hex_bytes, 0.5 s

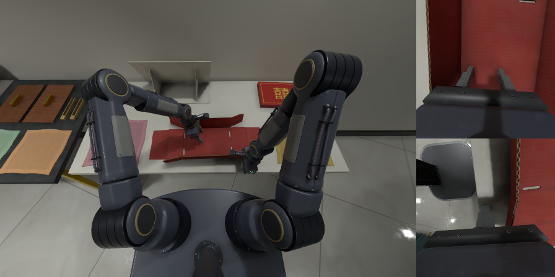R 167 756 272, -14 99 0, 0 0 100, 0. L -40 758 455, 34 94 0, 1 0 -100, 56. Base. Head 0 60. Camera 776, 0 87 50, 100 0 0

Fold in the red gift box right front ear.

7298AE7E1800800800FFF8008008008008008007D1800800800800800
